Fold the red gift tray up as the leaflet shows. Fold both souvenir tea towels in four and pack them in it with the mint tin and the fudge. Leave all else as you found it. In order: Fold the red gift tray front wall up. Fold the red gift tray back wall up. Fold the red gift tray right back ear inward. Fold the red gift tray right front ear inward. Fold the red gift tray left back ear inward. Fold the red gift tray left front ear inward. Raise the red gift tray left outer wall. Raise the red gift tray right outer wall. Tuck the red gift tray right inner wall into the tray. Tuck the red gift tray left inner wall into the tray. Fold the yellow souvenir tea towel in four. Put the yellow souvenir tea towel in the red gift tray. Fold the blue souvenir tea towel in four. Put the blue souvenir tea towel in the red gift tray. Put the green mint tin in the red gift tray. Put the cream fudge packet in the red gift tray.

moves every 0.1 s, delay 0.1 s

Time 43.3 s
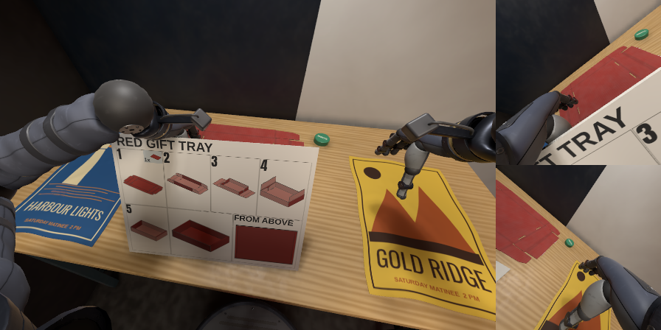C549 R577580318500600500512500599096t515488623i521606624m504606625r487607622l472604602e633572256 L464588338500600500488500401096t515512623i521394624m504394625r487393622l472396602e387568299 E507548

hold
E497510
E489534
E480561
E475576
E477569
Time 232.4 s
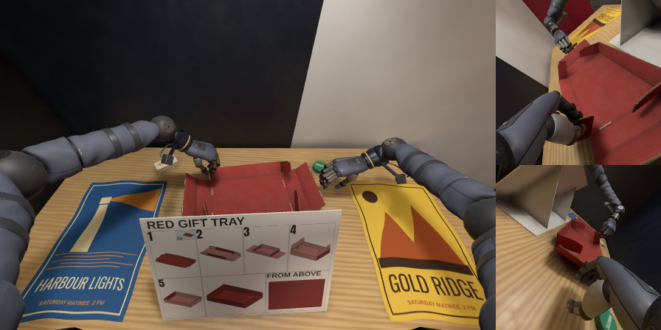C549 R578649355474597498404474492040t515519624i521574625m504575625r488575622l473577610e614584288 L466639363500600500401500488000t516460623i521447626m505447626r488454621l473450610e398568302 E500549

Lr500494502l500496500
Lr499494502l500496500
Lr499494502l500496500
Lr499494501l500496500
hold
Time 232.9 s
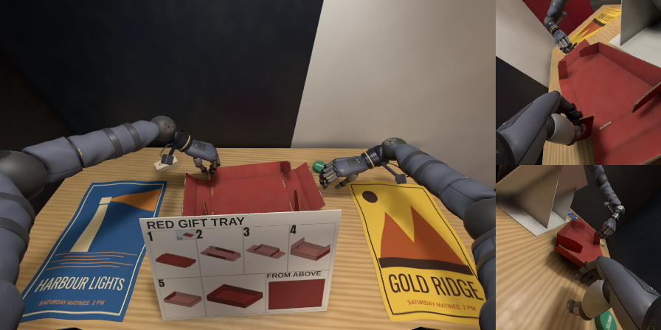C549 R578649355474597498404474492040t515519624i521574625m504575625r488575622l473577610e614584288 L466639363500600500401500488000t516460623i521447626m505447626r487445623l473444610e398568302 E500549

hold
hold
L501502494
L502504488
L501506486
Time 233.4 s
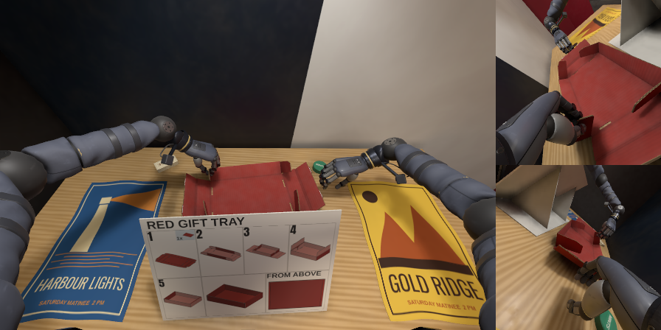C549 R578649355474597498404474492040t515519624i521574625m504575625r488575622l473577610e614584288 L466639362500600500401500488000t516460623i521447626m505448625r486441623l473441610e396568301 E500549

L501507486
L502509486
L502511486
L501512487
L500513488
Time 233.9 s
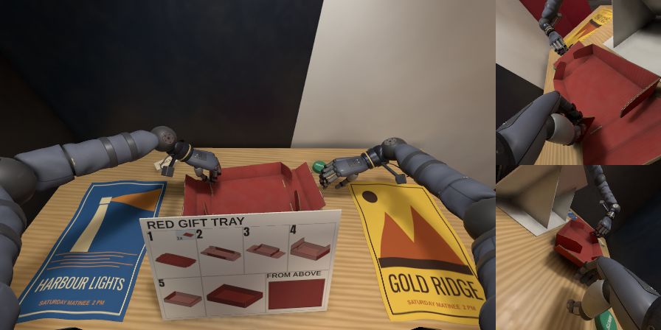C549 R578649355474597498404474492040t515519624i521574625m504575625r488575622l473577610e614584288 L467643356500600501401500488000t516460623i521447626m505448625r486441623l473441610e394569299 E500549

L501513490
L501513492
L500513493e501503500
L500513494
hold
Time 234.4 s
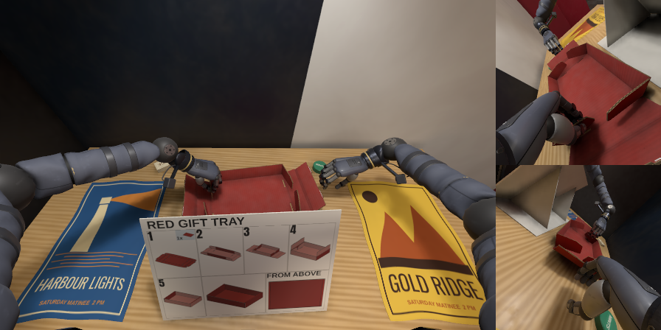C549 R578649355474597498404474492040t515519624i521574625m504575625r488575622l473577610e613584288 L468648351500600501401500488000t516460623i521447626m505448625r486441623l473441610e392571298 E500549

L499505499
hold
hold
R494499500
R488499499500499500500
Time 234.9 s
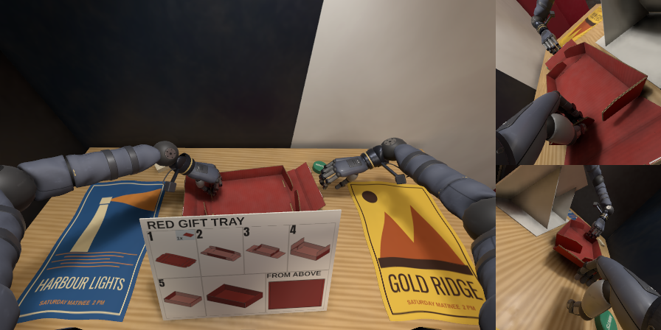C549 R577649355474597498404474492040t515519624i521574625m504575625r488575622l473577610e613584288 L468650350500600501401500488000t516460623i521447626m505448625r486441623l473441610e392572298 E500549

R485499499
R485498500e500497502
R486498500500499500500
R486497500
R485494499
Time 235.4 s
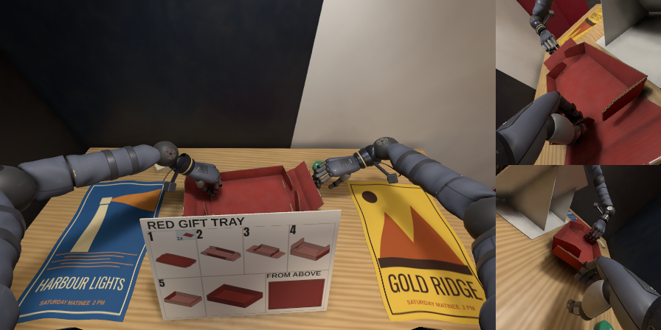C549 R571648354474597498404474490040t515519624i521574625m504574625r488575622l473577610e613583288 L468651350500600501401500488000t516460623i521447626m505448625r486441623l473441610e393572298 E500549

R485488498
R486485498
R486485498
R485488498
R484490498
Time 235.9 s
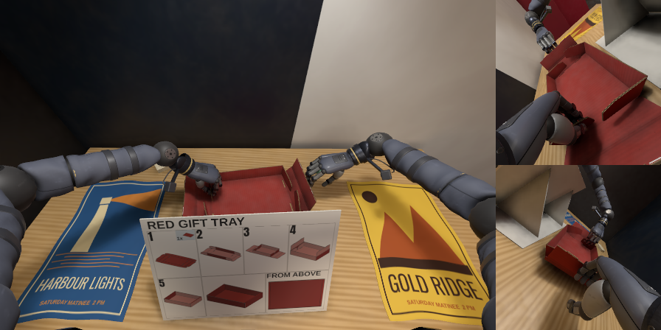C549 R563642353474597498404474490040t515519624i521574625m504574625r488575622l473577610e615582288 L468651350500600501401500488000t516460623i521447626m505448625r486441623l473441610e393572298 E500549

R483491498
R483492498
R483494498 L499503500
R483496498e499497503 L500505500
R482497498 L500506500
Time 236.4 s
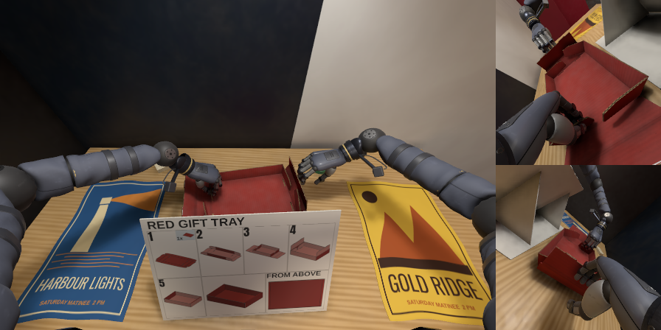C549 R553638352474597498404474490040t515519624i521574625m504573625r488575622l473577610e615580288 L468651350500600501401500488000t516460623i521447626m505448625r486441623l473441610e393572298 E500549

R482498498 L499506500
R484500498m500502500 L499506500
R486501498m500503500 L499506500
R487501499
R488502499
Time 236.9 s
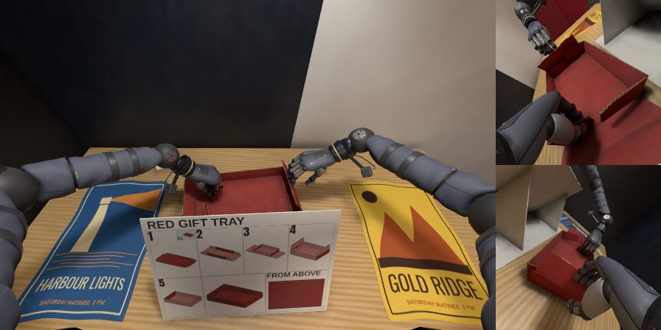C549 R545637351474596498404474490040t515519624i521574625m504574625r488575622l473577610e613581290 L468652349500600501401500488000t516460623i521447626m505448625r486441623l473441610e393573298 E500549

R489503499
R491504499
R492505499i500502500
R493505500m500500501
R495504500m500499500
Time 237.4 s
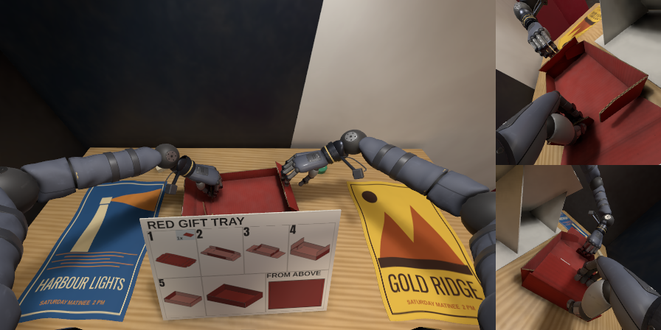C549 R540638350474596498404474490040t515519624i521572625m504575625r488575622l473577610e612582290 L468652349500600501401500488000t516460623i521447626m505448625r486441623l473441610e393573298 E500549

R497502500
Ri500504501
Ri501505501
Ri501506501
R497504500
R495507500i500506501
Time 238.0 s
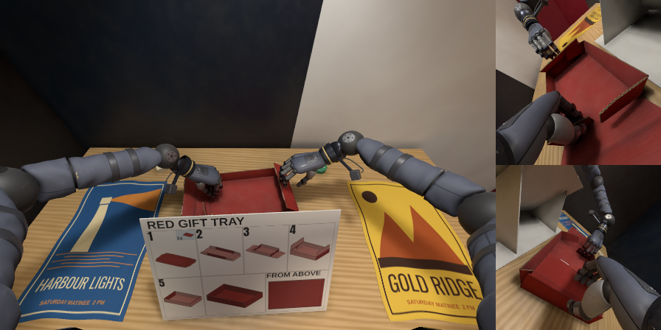C549 R539639350474596498404474490040t515519624i521572625m504574625r488575622l473577610e611583291 L468652349500600501401500488000t516460623i521447626m505448625r486441623l473441610e393573298 E500549

R494509500i500507501
R494509500
R495509500
R497509500i500507500
R497508500
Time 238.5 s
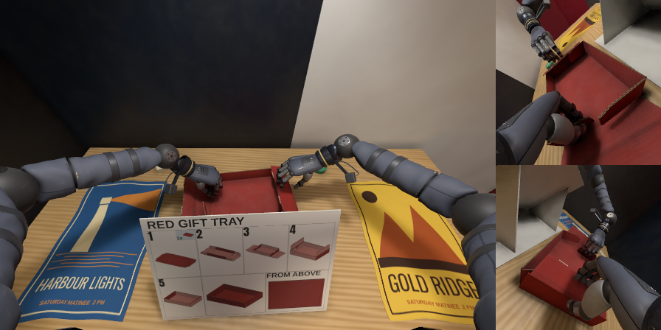C549 R537642350473596498404473490040t515519624i521574625m504574625r488575622l473577610e610584291 L468652350500600501401500488000t516460623i521447626m505448625r486441623l473441610e393573298 E500549

R497508500e498500502
R498509500
R499510500i500501501
R499510500i500496500m500502502
R499510500i500495500m500503502
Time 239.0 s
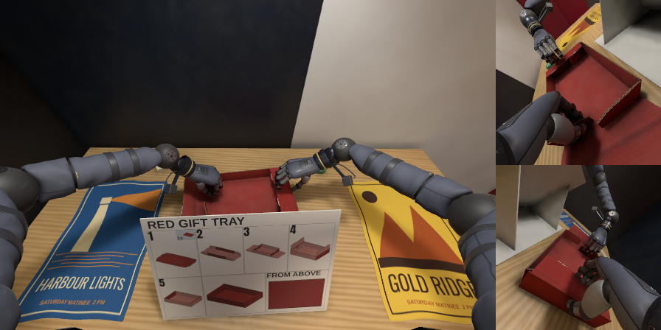C549 R536645350473596498404473490042t515519624i521580626m504572624r488575622l473577610e609586292 L468652350500600501401500488000t516460623i521447626m505448625r486441623l473441610e393573298 E500549

R500511500m500504503
R501512500i500498500
R501513500m499505503
R501515500m499506504
R501515500
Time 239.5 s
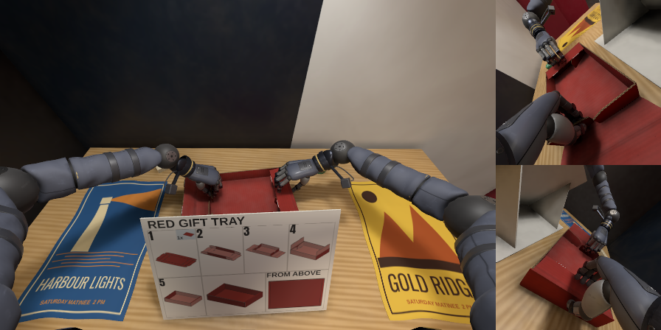C549 R536647351472596499404472490040t515519624i521575626m505572623r488575622l473577610e608587292 L468653350500600501401500488000t516460623i521447626m505448625r486441623l473441610e393573298 E500549

Rm499506505
Rm499507505
hold
Ri500499500m499508506 Lt501486495i499510496m500504498r499495501l500496500
R501513500 Lt500495499i500503499m500501500r500498500l500499500
R501512500m498509506 L500502501t500501500i500499500m500499500r500500499
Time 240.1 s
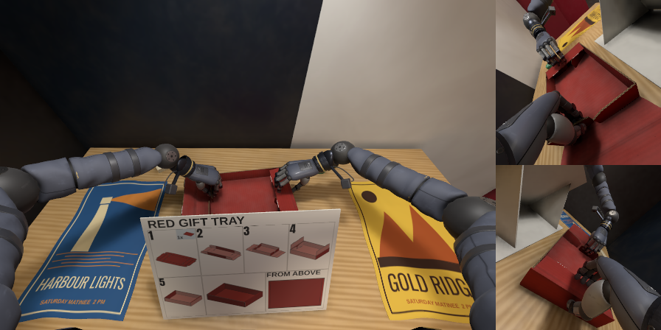C549 R536647351471596499405471490040t515519624i521575626m504573623r488575622l473577610e608587292 L468652350500600501401500488000t516460623i521447626m505448625r486440624l473441610e393573299 E500549

R500511500 Lt500502500i500498500m500498500r501500499l500499500
R500509500 L500501501t500503500i500497500m500497500r500498500l500497500
R500507500 Lt500504500i500496500m500496500r500496500l500496500
R500506500m500504503 L500499502t500513500i500486500m500487500r500491499l500489500
Rm500502502 Lt500511500i500487499m500487500r501493499l500492500
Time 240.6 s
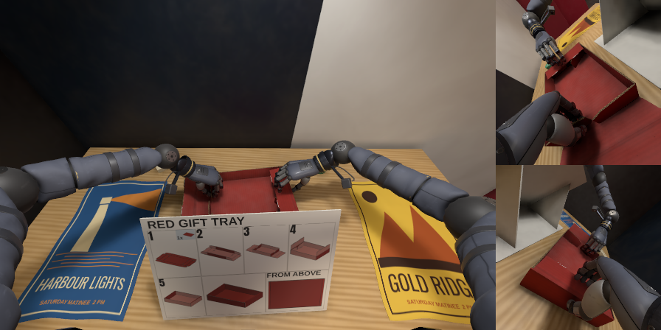C549 R536647350472596498405472490043t515519624i521574626m503579627r488575622l473577610e609587291 L468653349500600500401500488006t516465624i521443626m504444625r486436623l473436610e393573298 E500549

L500499500t499508500r501495499
Rm500500501 L500499492i500497499r501499499
Rm501499500 L500499483
Rm501498500 L500500479r500501500
Rm501497499 L501500479
